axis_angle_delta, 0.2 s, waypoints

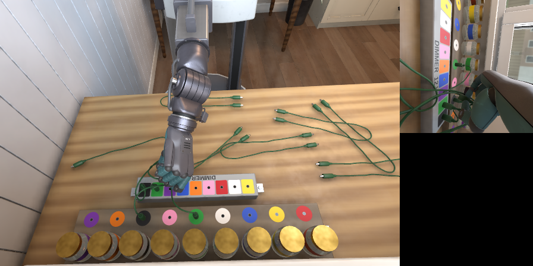R 786 7 91, 42 -63 -66, 84 55 1, 0, tips 17 36 105, 19 57 103, 7 32 69, -8 28 64, -17 31 56. Base. Camera 964 145 582, -55 -11 -83, -13 99 -5

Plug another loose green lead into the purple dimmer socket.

position: 0.6 0.7 -0.3; rotation: -0.85 -0.53 0.01 1.9; thumb: 0.2 1.1 -0.7; index: 0.2 -0.9 -0.5; middle: 0.0 0.1 0.1; ring: 0.0 0.0 -0.1; little: 0.0 0.0 0.1
base: 0.0 0.0 0.0
